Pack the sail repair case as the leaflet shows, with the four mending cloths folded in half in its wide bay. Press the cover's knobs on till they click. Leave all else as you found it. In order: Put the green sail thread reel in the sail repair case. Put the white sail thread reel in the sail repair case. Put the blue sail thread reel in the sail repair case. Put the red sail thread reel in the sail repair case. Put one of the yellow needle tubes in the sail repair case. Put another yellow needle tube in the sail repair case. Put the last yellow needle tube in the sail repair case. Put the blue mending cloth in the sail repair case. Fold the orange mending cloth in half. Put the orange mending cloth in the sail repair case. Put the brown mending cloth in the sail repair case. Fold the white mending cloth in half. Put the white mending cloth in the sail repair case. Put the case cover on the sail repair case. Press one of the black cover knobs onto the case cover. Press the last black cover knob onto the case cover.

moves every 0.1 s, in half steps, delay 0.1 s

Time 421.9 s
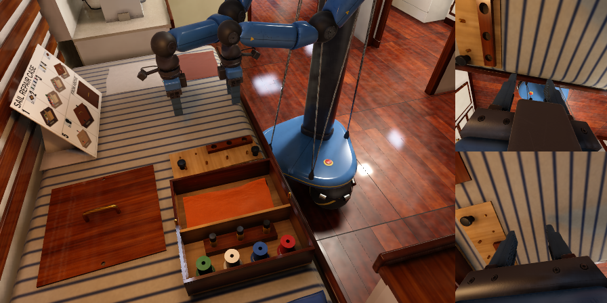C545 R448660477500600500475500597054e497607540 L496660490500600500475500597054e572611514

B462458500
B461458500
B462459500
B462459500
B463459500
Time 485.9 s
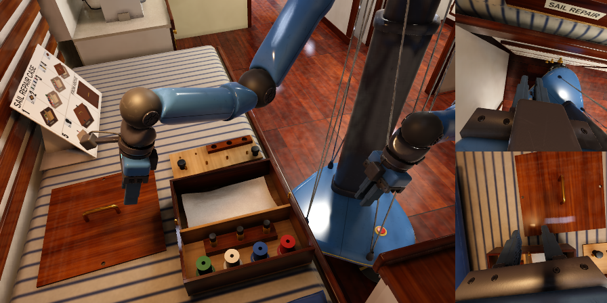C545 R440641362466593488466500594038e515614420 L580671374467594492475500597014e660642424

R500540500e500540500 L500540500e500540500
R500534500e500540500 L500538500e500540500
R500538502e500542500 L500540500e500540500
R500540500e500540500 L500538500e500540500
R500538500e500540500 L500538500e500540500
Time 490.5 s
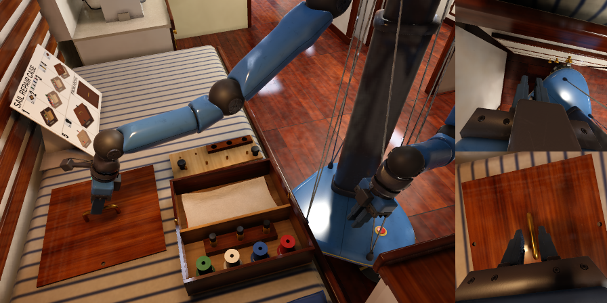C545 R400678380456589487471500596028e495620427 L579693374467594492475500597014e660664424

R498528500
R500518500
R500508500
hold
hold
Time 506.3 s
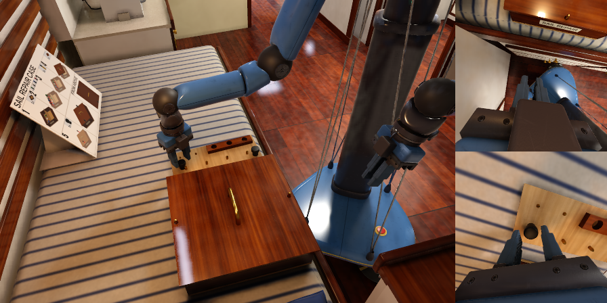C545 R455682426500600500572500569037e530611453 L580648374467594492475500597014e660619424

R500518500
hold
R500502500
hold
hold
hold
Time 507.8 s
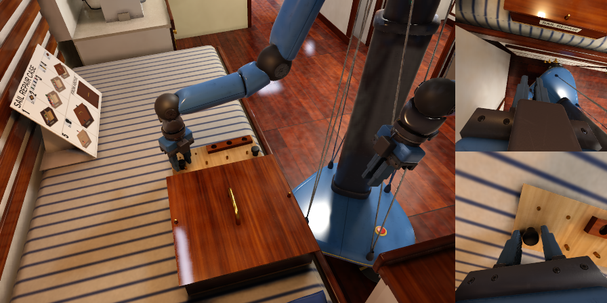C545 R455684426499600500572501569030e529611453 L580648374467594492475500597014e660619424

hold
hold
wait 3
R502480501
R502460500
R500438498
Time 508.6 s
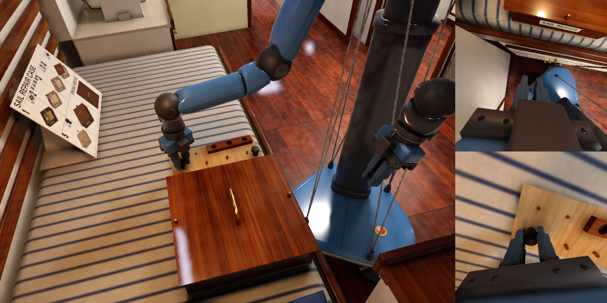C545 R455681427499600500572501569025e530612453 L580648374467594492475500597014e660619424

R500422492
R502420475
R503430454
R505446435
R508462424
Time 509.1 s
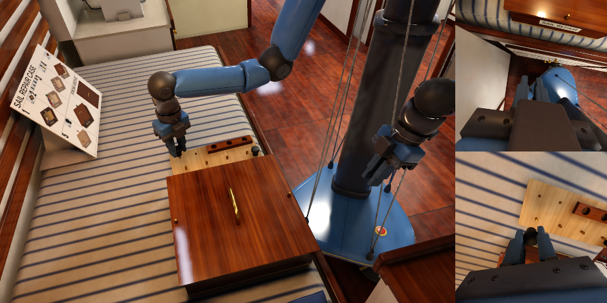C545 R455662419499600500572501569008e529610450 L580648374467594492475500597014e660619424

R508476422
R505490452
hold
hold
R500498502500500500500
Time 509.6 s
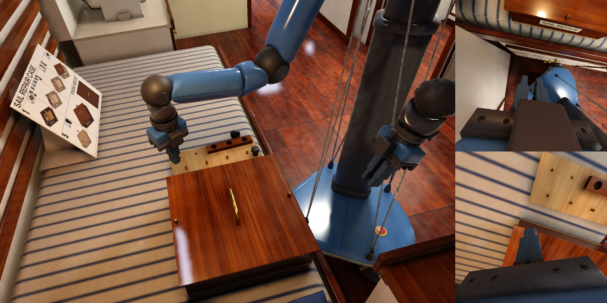C545 R456658406499600500572500569000e526608445 L580648374467594492475500597014e660619424

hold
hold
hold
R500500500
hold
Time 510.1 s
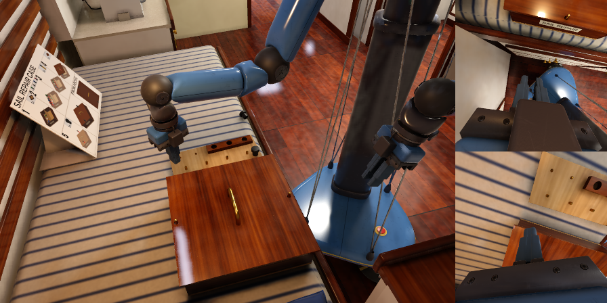C545 R457658406499600500572500569000e526608445 L580648374467594492475500597014e660619424

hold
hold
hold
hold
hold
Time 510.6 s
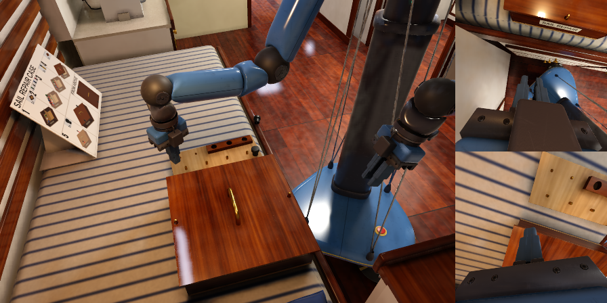C545 R456658407499600500572500569000e526608445 L580648374467594492475500597014e660619424

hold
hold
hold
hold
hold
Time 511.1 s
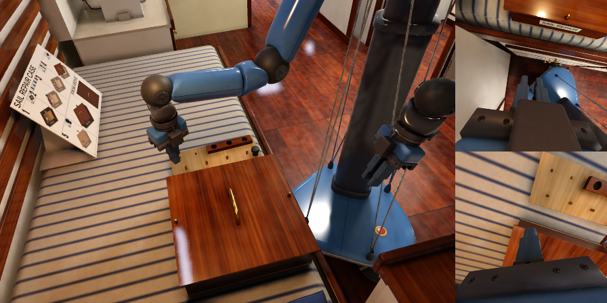C545 R456658407499600500572500569000e526608445 L580648374467594492475500597014e660619424

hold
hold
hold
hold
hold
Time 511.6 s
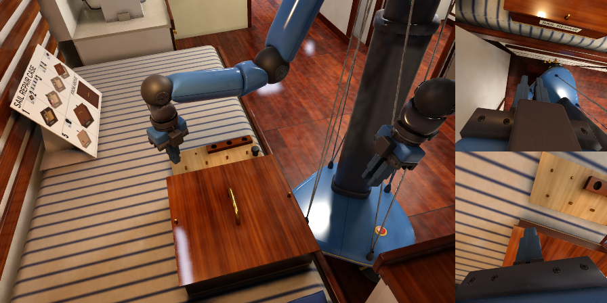C545 R457658407499600500572500569000e526608445 L580648374467594492475500597014e660619424

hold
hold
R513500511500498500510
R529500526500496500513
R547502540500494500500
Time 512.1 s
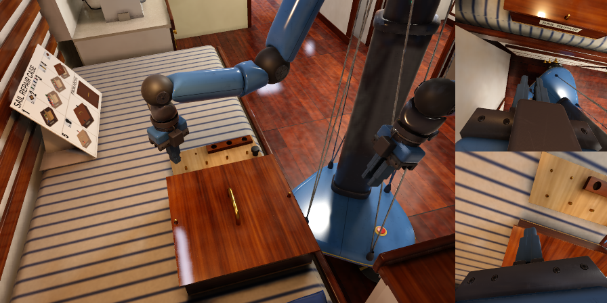C545 R458658408499600500571500570000e530610447 L579648374467594492475500597014e660619424

R559502549500492500521
R566502552500492498500
R566504550500492498509
R567506545500490500500
R568508543502490500507
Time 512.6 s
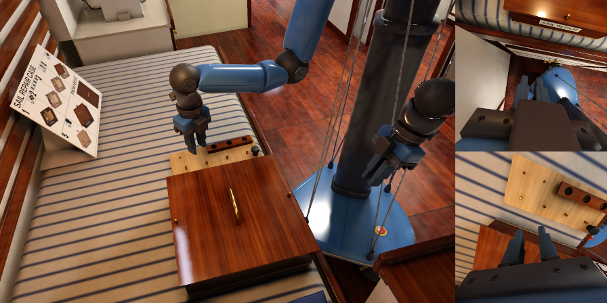C545 R475659421500600499566501575030e547617457 L580648374467594492475500597014e660619424

R570508541502490500500
R572510540500492498500
R573514538500492498500
R572518534500490500503
R571522530500490500500
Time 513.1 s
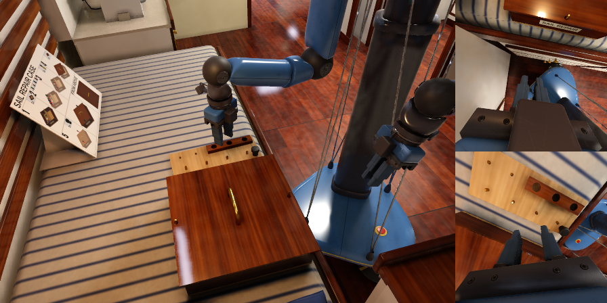C545 R495662432500600500559500581040e567619467 L580648374467594492475500597014e660619424

R557520523502492500500
R530512511
hold
hold
hold
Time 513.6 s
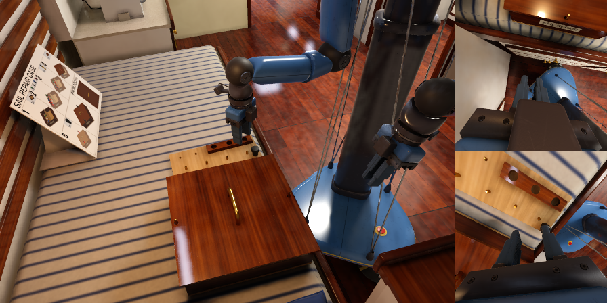C545 R504665436500600500555500583040e575618471 L580648374467594492475500597014e660619424

R487498507500508500503
R475498514502516501500
R464498521505524503500
R458498529507530502500
R459498535509534504500
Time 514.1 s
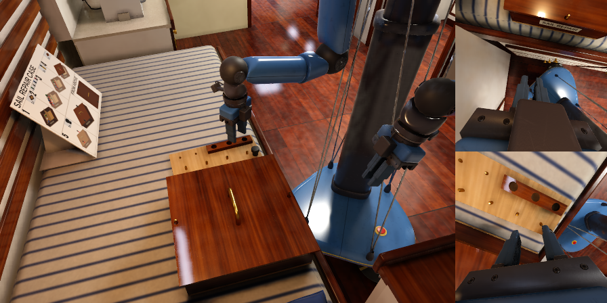C545 R498665439499600503566499575043e571618468 L580648374467594492475500597014e660619424

R464496538509534504500
R470494538507534504500
R477494541507534504500
R482496544509534504500
R483494547509534504500
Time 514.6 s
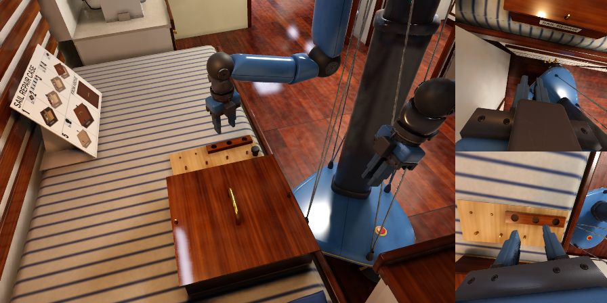C545 R490664450498599511587497549043e566619466 L580648374467594492475500597014e660619424

R487494548507534504500
R492494549507534504500
R496494550509534504500
R499492554509534502500
R501492555509534502500
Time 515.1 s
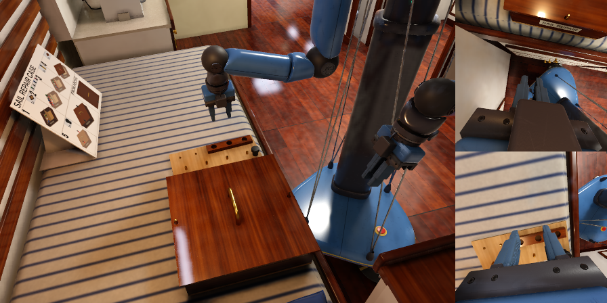C545 R487662464499598519598498518043e565619466 L580648374467594492475500597014e660619424

R501492555509534504500
R502492557509532504500
R507492560511532501500
R513490563514530497500
R521490569519528493500
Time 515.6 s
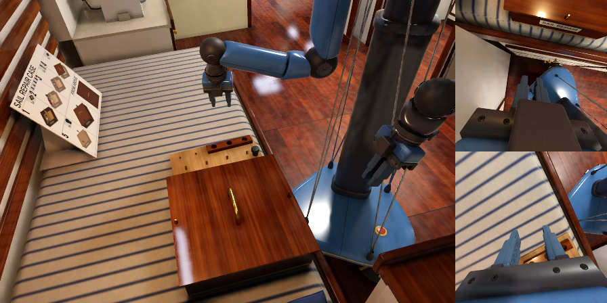C545 R488660480504596527599499487043e564619465 L580648374467594492475500597014e660619424

R533488574520528491500
R542488578520528489500
R551486580520526491500
R559486580518526491500
R563484579518526491500
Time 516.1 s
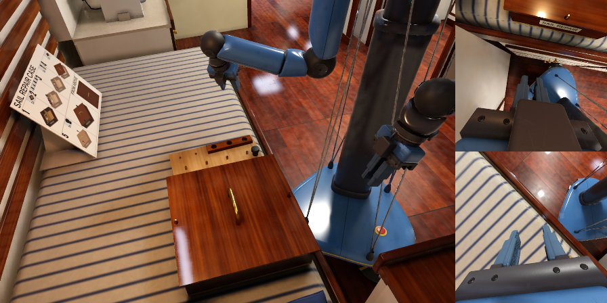C545 R499657501521589540592496461043e565619465 L580648374467594492475500597014e660619424

R565484579518524491500
R567486578517522492500
R566486576517522492500
R568484574517522492500
R567486572515520492500
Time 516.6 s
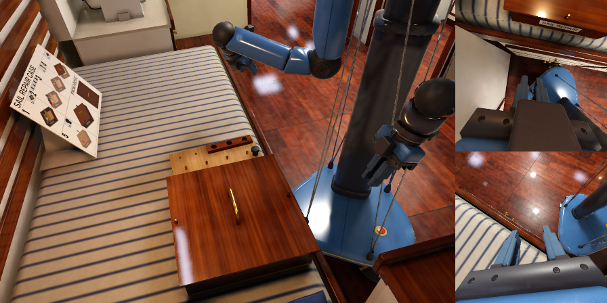C545 R517653522537580546580497440043e568619463 L580648374467594492475500597014e660619424

R564486567515518492500
R558488558513516493500
R542492545509512496500
R526494531505506497500
R514496515503502497500
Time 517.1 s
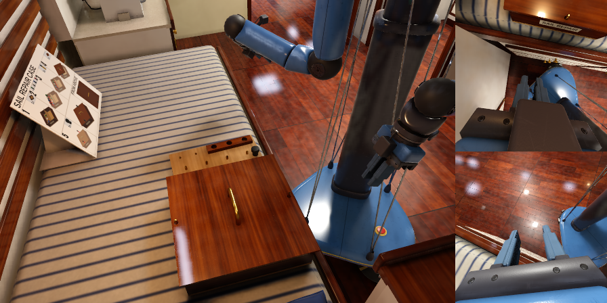C545 R532650538548573548570500429043e567619463 L580648374467594492475500597014e660619424

hold
hold
hold
R491506498497496503494
R483512496493492506483
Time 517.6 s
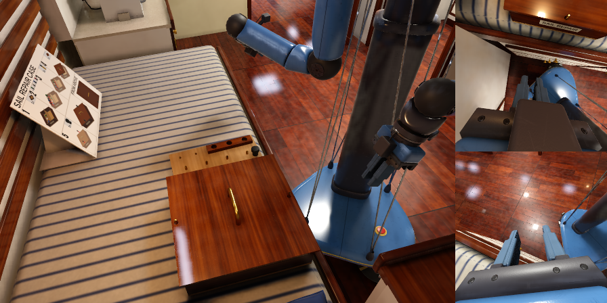C545 R532650539548573548571500429043e567619463 L580648374467594492475500597014e660619424

R472516495490486509500
R465520492488482511483
R463524491486482512500
R465524492486482512496
R472516495490486509500
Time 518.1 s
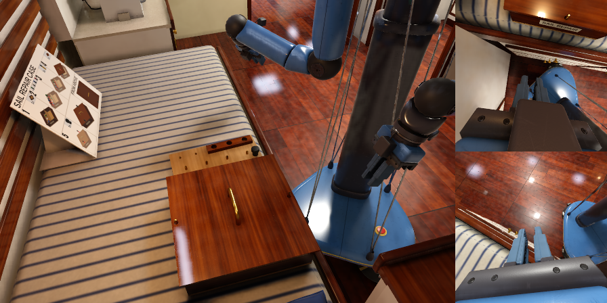C545 R523656537534582546581500441012e567619463 L580648374467594492475500597014e660619424

R483510496493492506500
R491504498497496503500
hold
hold
B499501499
B496505497
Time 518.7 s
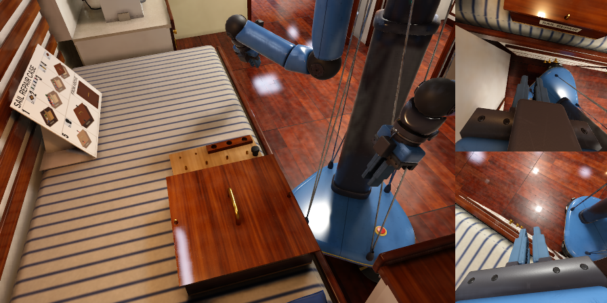C545 R521657536530585544583500444012e567619463 L580648374467594492475500597014e660619424

B491511494
B486517491
B482523489
B478528486
B475532484
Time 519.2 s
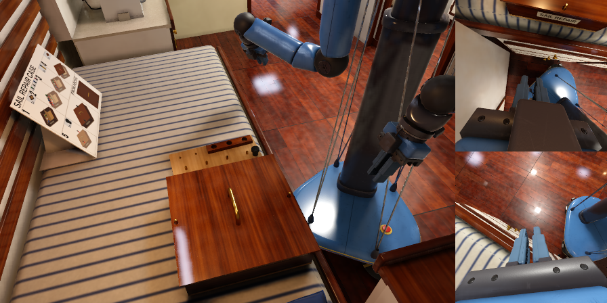C545 R533658543532584543581500441012e579619469 L587648379467594493478500598014e671619427

R502500500 B472535482
B470537480
B469539479
B468541478
B467542478
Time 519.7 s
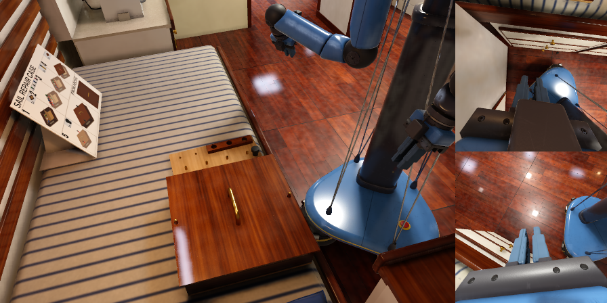C545 R564658556535585541576500436012e605619480 L606648389466594495486500599014e693619431

B467542478
B468541479
B470538480
B473535482
B475531483
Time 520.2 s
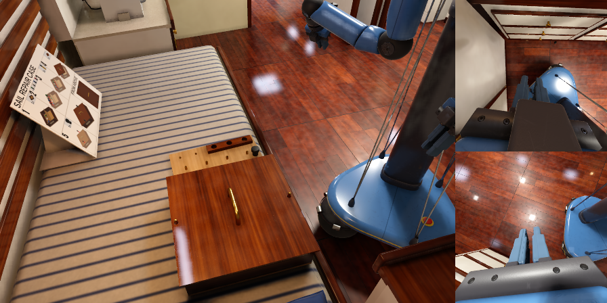C545 R599657569537585538571500430012e633619489 L627648399466594498494500600014e717619433

B478527485
B482522488
B486518491
B490512494
R498500499500500500500 B495506497
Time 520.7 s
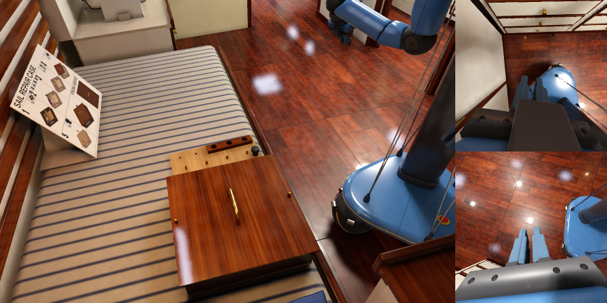C545 R620658575539585536568500426012e648619493 L640648404466594499499500600014e730619433

hold
hold
hold
hold
hold
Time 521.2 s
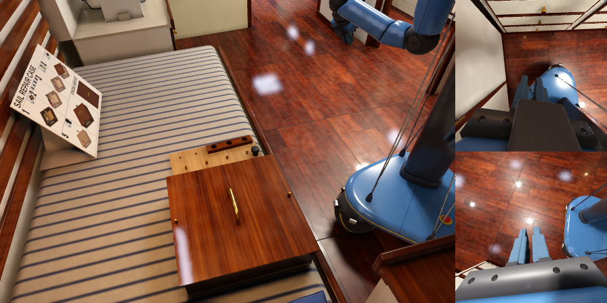C545 R620658575539585536567500426012e648619493 L640648404466594500499500600014e730619433

hold
hold
hold
R498500500
hold
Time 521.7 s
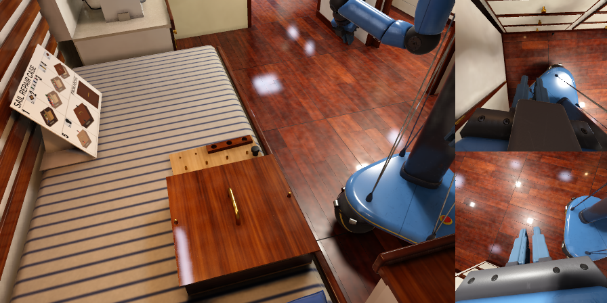C545 R621658575539585536567500426012e649619493 L640648404466594500499500600014e730619433

R491500496499502502500
R472502486497502505500
R447504476494504508504
R423508465492508510500
R409510458491510513507
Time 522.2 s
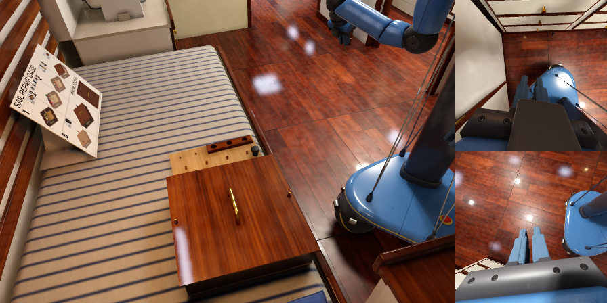C545 R613658571536587532565501424012e646619496 L640648404466594500499500600014e730619433

R408510453489510515500
R409510450488510517500
R413512447488510517500
R416514442487510515506
R418514436488510517500
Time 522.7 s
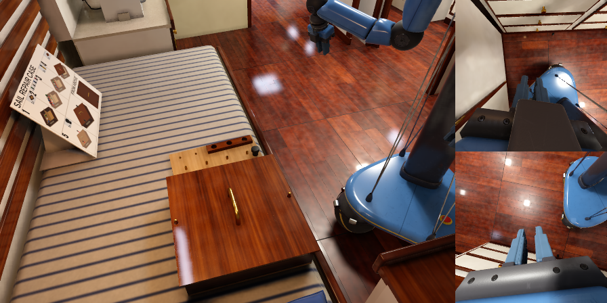C545 R588661557526594520558502418024e637618502 L640648404466594500499500600014e730619433

R423514430488512517503
R428516425486512520500
R437518419486512520503
R449518412487512522500
R459520407487512522503
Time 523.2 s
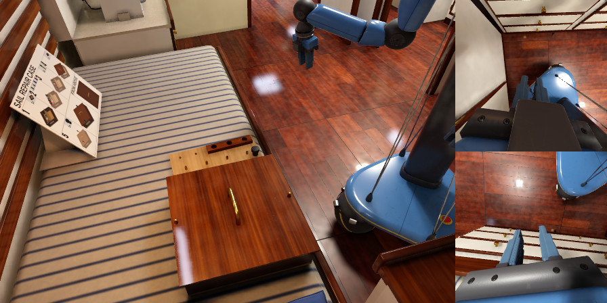C545 R568666537512599508548501413031e635618500 L640648404466594500499500600014e730619433

R464520406489512521500
R466520403491512523500
R470522402491510523500
R472522404491510521505
R475522405490510519500
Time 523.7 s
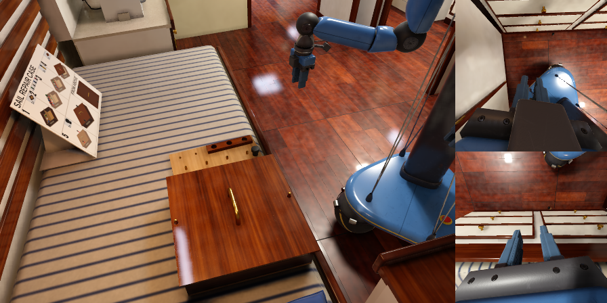C545 R559672511493600499539502408039e642619496 L640648404466594500499500600014e730619433

R477522405492510518500
R480522404493510520500
R482522401493508520505
R482522403492508518500
R484520409492508516500
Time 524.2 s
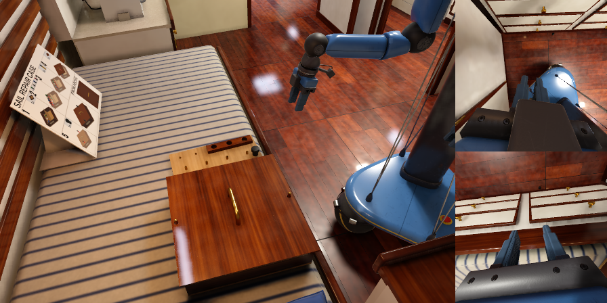C545 R553678484475597494530502405044e647619496 L640648404466594500499500600014e730619433

R487520415493508514500
R491516430495506512500
R494510450494504510500
R497506472496502507503
R500502490
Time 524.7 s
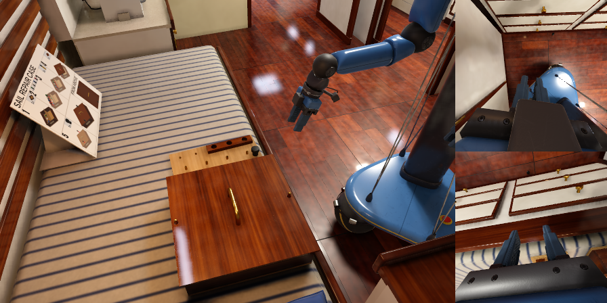C545 R550682466465593491525500403044e647619496 L640648404466594500499500600014e730619433

R500500498
R500498500500500500500
hold
R500500500
hold
hold
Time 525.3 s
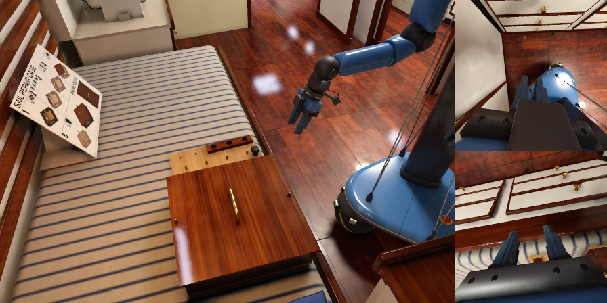C545 R550682465464593491525500403047e647619496 L640648404466594500499500600014e730619433

hold
R500500500 L500500500
R500506500 L500506500
R500512500e500514500 L500512500e500514500
R500518500e500524500 L500518500e500524500
R500524500e500530500 L500524500e498528500
R500530500e500532500 L500530500e500532500
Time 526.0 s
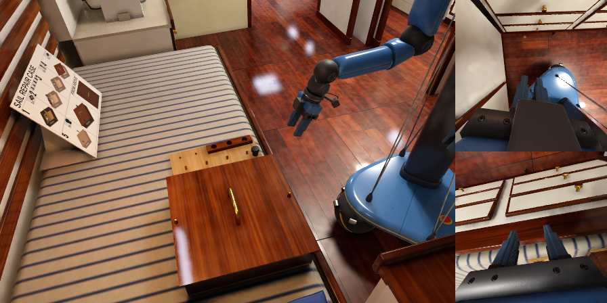C545 R550686465464593491525500403047e647623496 L640652404466594500499500600014e730623433

R500536500e500538500 L500538500e500538500
R500542500e500540500 L500542500e500540500
R500548500e500540500 L500546500e502540501
R500550500e500540500 L500550500e504540501
R500544500e500540500 L500544500e502540501
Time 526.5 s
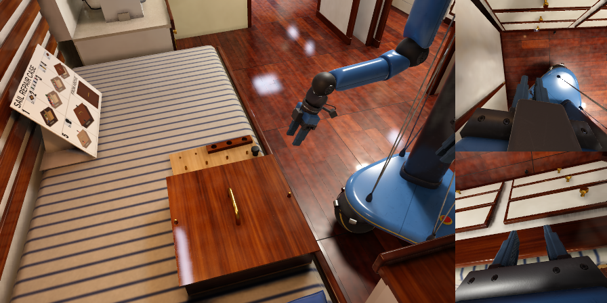C545 R550699465464593491525500403047e646634496 L640665404466594500499500600014e730633433

R500540500e500540500 L500540500e500540500
R500538500e500540500 L500540500e500540500
R500540502e500540500 L500540500e500540500
R500536500e500540500 L500536500e500540500
R500538500e500540500 L500538500e500540500
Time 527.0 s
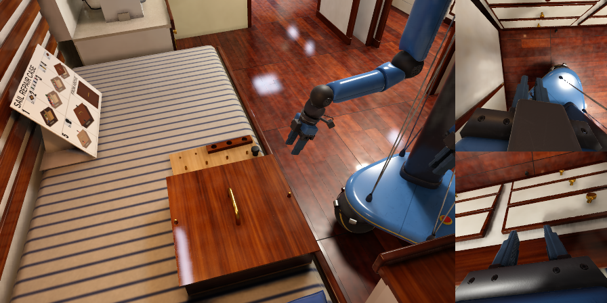C545 R550710465464593491525500403047e646645496 L640676404466594500499500600014e730644433

R500538500e500540500 L500538500e500540500
R500540500e500540500 L500540500e500540500
R500538500e500540500 L500538500e500540500
R500538500e500540500 L500538500e500540500
R500540500e500540500 L500540500e500540500
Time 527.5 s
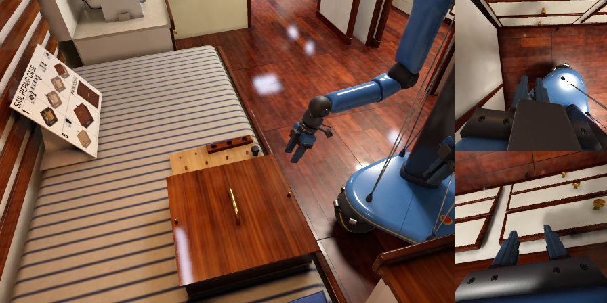C545 R550721465464593491525500403047e646656496 L640687404466594500499500600014e730655433

R500540500e500540500 L500540500e500540500
R500540500e500540500 L502540501e500540500
R500538500e502540500 L502538501e500540500
R502538500e502540500 L500538500e500540500
R502538500e502540500 L500538500e498540500
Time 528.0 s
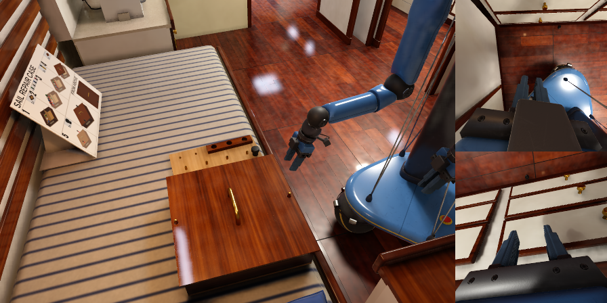C545 R550732465464593491525500403047e646667496 L640698404466594500499500600014e731667433

R500542500e500540500 L500542500e500540500
R500542500e500540500 L500542500e500540500
R500540502e500540500 L500540500e500540500
R500536502e500540500 L500536500e500540500
R500536500e500540500 L500536500e500540500
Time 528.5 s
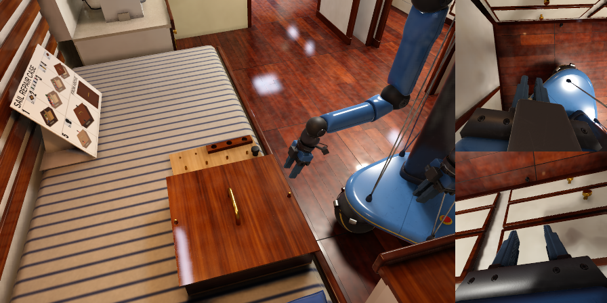C545 R550743465464593491525500403047e646678496 L640709404466594500499500600014e731678433

R500540500e500540500 L500540500e500540500
R500540500e500540500 L500540500e500540500
R500540500e500540500 L500540500e500540500
R500538500e500540500 L500538500e500540500
R500538500e500540500 L500538500e500540500
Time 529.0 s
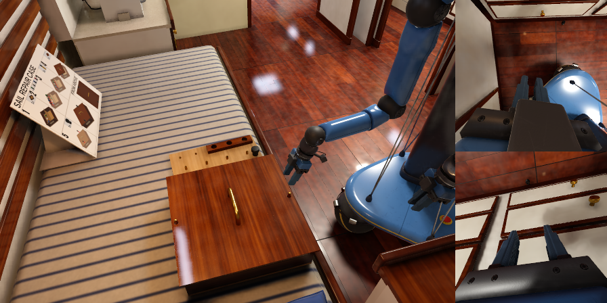C545 R550754465464593491525500403047e646689496 L640720404466594500499500600014e730689433

R500540500e500540500 L500540500e500540500
R500540500e500540500 L500540500e500540500
R500538500e500540500 L500538500e500540500
R500538500e500540500 L500538500e500540500
R500540500e500540500 L500540500e500540500
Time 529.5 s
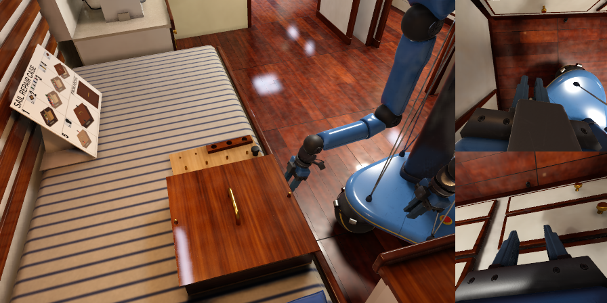C545 R550765465464593491525500403047e646700496 L640731404466594500499500600014e730700433

R500540500e500540500 L500542500e500540500
R500538500e500540500 L500540500e500540500
R500538500e500540500 L500538500e500540500
R500540500e500540500 L500538500e500540500
R500536500e500540500 L500536500e500540500
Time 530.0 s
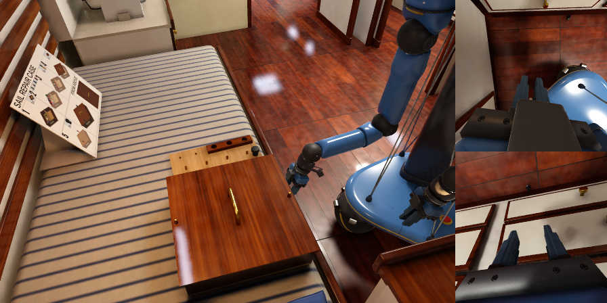C545 R550776465464593491525500403047e646711496 L640742404466594500499500600014e730711433

R500530500e500540500 L500530500e498540499
R500524500e502536500 L500522500e498534499
R500518500e500524500 L500516500e498524499
R500510500e500512500 L500510500e500512500
L500506500
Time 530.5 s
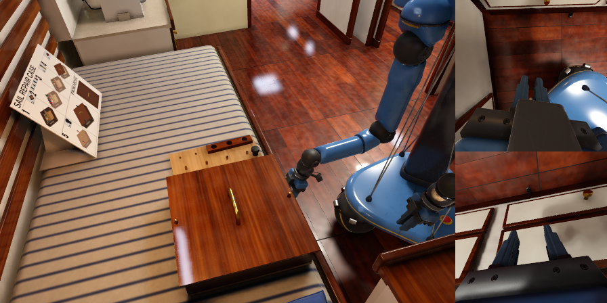C545 R550782465464593491525500403047e647719496 L640748404466594500499500600014e730719433

hold
hold
hold
R500504500 L500502500
R500510500e500508500 L500510500e500510500
R500518500e500520500 L500520502e500520500
